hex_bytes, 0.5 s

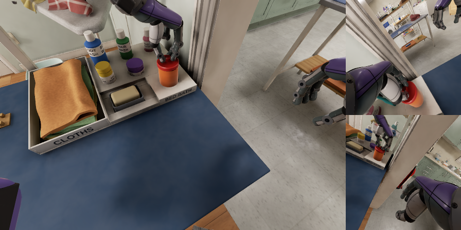R 264 234 173, 0 100 0, -22 0 98, 34, tips 15 22 124, 21 71 126, 4 71 125, -12 72 122. L -14 240 347, 2 100 -1, -84 1 -55, 9, tips 14 -33 124, 24 -58 125, 6 -57 125, -10 -43 55. Base. Head 8 56. Camera 356, 0 83 56, 100 0 0

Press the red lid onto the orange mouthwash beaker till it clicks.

800800800800800800A5D8008008008008008008008008008008008007EB7F7811800800800FFF80082480C8097E780C8037E680F800800800800800800800800
